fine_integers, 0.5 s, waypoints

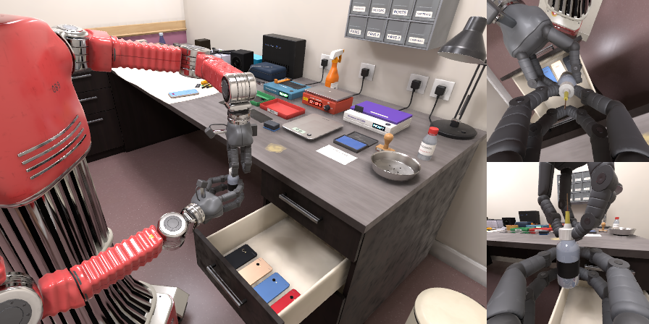R 505 148 348, 53 85 3, 85 -53 2, 24, tips 18 -19 146, 18 21 145, -18 20 145, -18 -20 146. L 521 155 402, 0 -2 -100, -30 95 -2, 16, tips 18 14 145, 18 -18 146, -18 -6 145, -18 4 146. Camera 618 -568 874, -10 85 -52, 99 12 0
50505,14824,34825,-15752,-8978,-16346,2420,1835,-1939,14556,1842,2080,14526,-1842,2004,14538,-1842,-1982,14561,52096,15465,40205,4800,-30993,366,1595,1838,1365,14529,1842,-1830,14591,-1842,-559,14545,-1842,354,14592

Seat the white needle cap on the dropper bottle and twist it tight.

50591,14838,34964,-15336,-9301,-15968,924,1842,984,13083,1842,-2171,11983,-1842,-2083,12162,-1842,2038,12343,52207,14825,40039,-806,-31300,282,118,1842,-1430,12943,1842,2311,12088,-1842,3214,11638,-1842,-3588,11422
